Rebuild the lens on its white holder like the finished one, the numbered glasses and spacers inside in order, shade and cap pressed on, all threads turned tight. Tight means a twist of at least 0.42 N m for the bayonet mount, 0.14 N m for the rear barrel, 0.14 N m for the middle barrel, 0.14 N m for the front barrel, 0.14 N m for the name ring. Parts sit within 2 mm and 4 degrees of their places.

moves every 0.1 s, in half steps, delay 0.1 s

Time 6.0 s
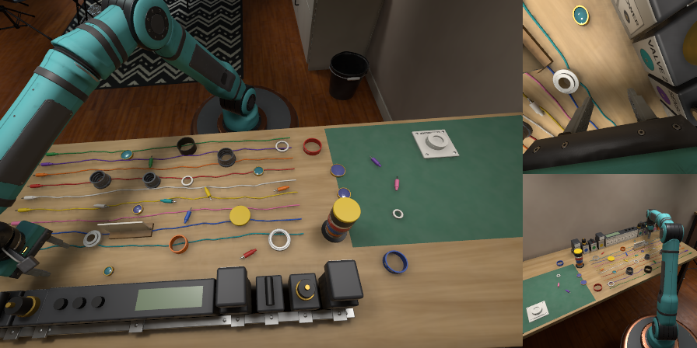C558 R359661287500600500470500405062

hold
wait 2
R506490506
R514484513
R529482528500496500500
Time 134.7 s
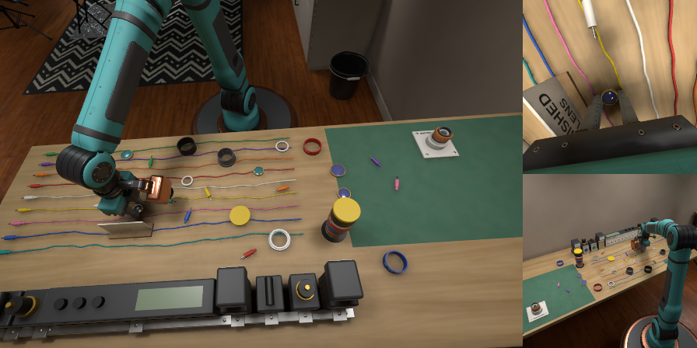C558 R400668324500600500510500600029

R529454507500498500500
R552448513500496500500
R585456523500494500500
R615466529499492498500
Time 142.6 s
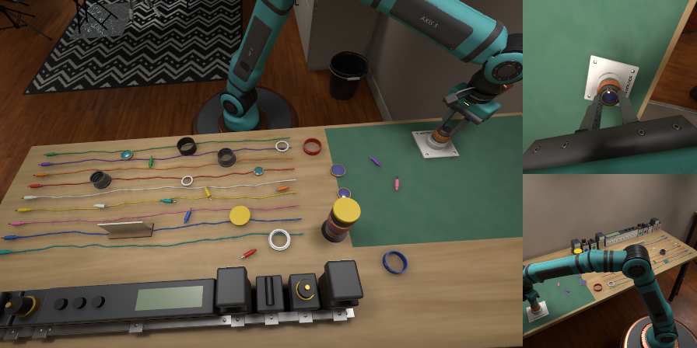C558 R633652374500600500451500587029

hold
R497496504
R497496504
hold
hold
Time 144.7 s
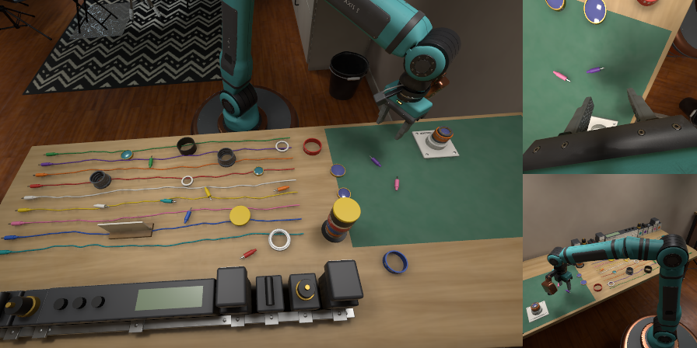C558 R583643370500600500450500587061

R340504486
R341502483
R341502483
R341502483
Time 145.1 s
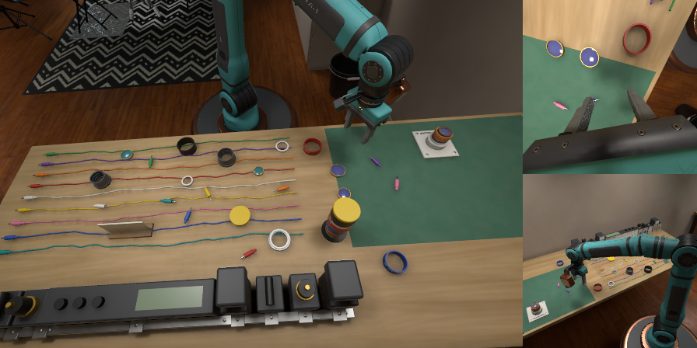C558 R559644367501600501450500586061

R339504484499498503500
R340504486
R340504486
R339502484
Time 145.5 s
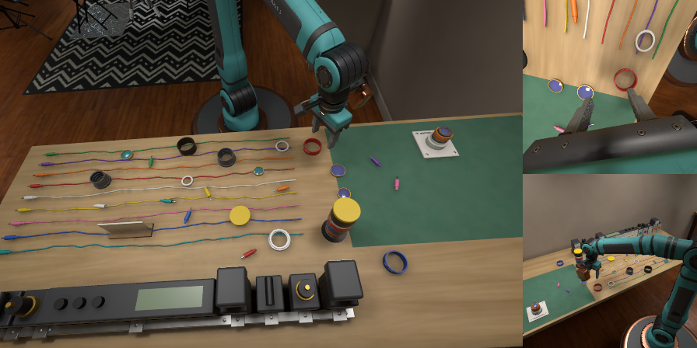C558 R535645365501600500449500586061

R339502484
R339502484
R341504483498498501500
R341504483
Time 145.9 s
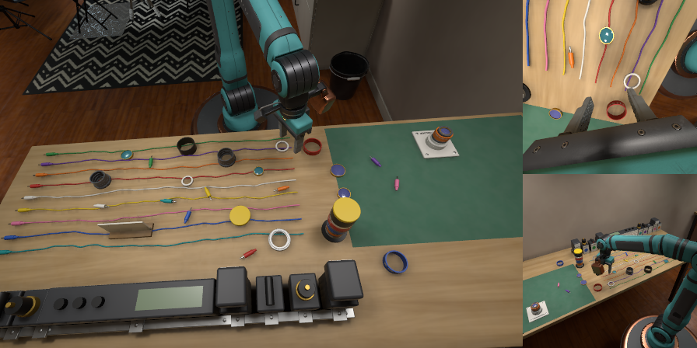C558 R511646363501600500449500586061

R339504484
R339502484
R339504484
R341504483
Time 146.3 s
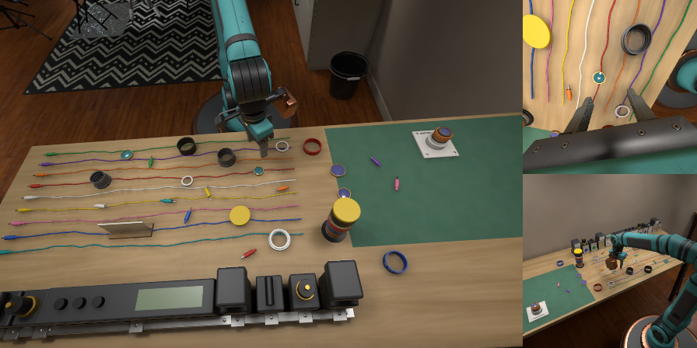C558 R487647361501600500448501585061

R341504483
R341502483
R339502484499498503500
R338502482
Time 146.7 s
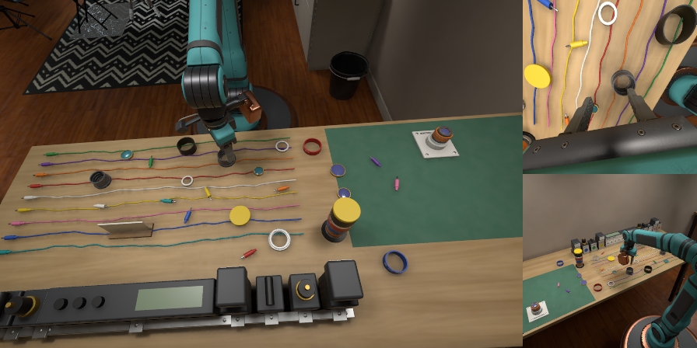C558 R460648358501600500448501585061

R338504482
R338504482
R338504482
R339504484
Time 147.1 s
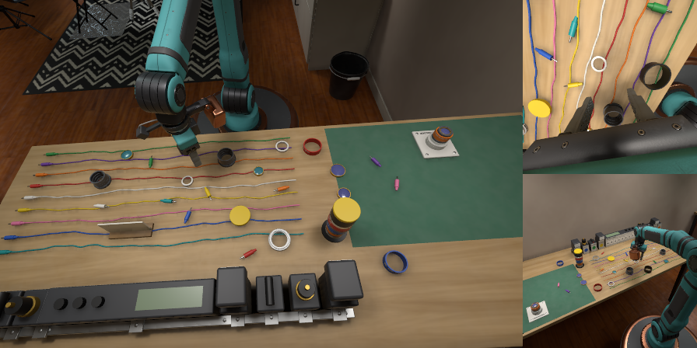C558 R439649357501600500447501585061

R341504483
R341504483501498502500
R340504482
R338504482
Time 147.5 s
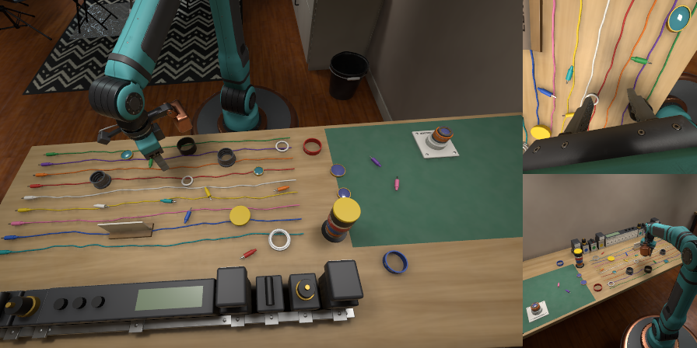C558 R415650354501600500447501585061

R338504482
R339504484
R341504483
R346504483499498503500
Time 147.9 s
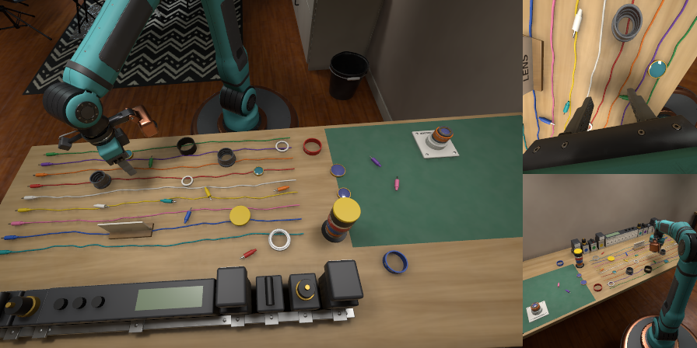C558 R391651352501600500446501584061

R355508485
R377516487
R403526489
R436530491
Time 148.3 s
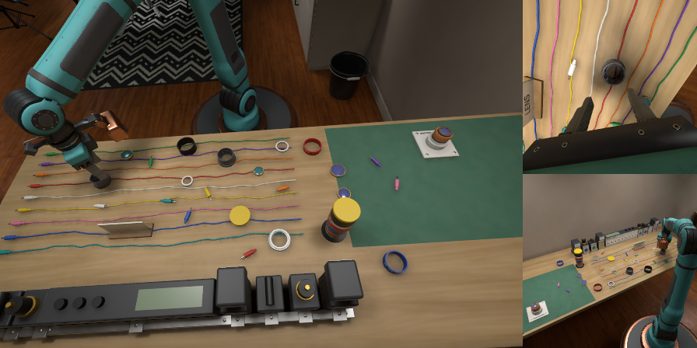C558 R370653350501600500445501584061

R464528497
R484520500
R494508501
hold
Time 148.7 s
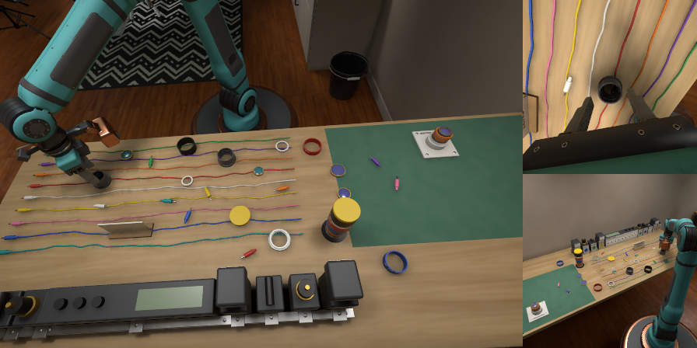C558 R364657349500600500445500584061

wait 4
R503498501
R505498502
hold
hold
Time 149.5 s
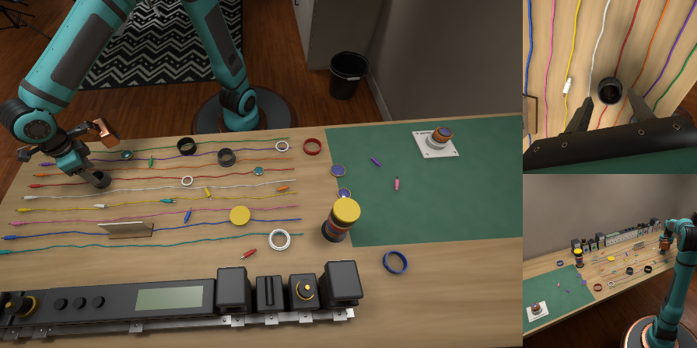C558 R364658349500600500445500584061

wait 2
R504506503
R504514503
R504526503
R504532503
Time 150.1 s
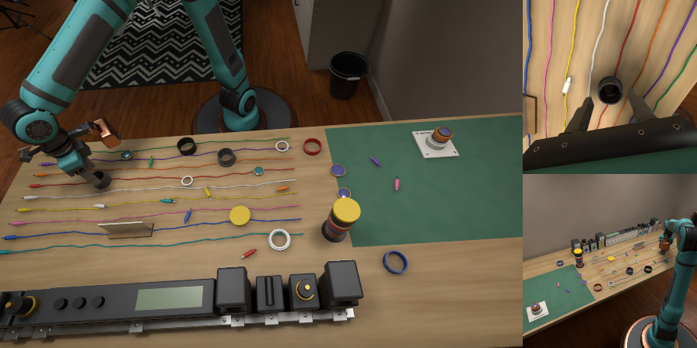C558 R364659349500600500445500584061

R502530504
R501522502
R501512502
hold
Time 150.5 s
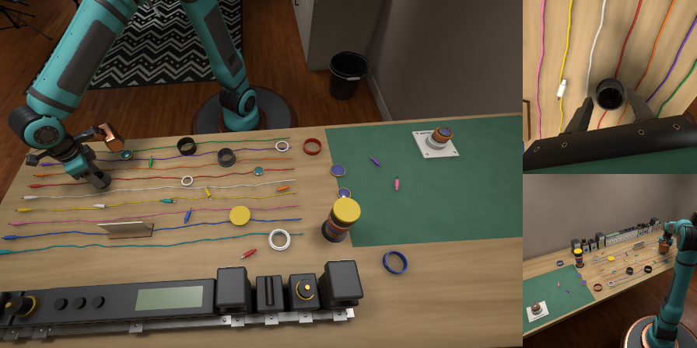C558 R364663350500600500445500584061

hold
hold
hold
R501498502500500500477
hold
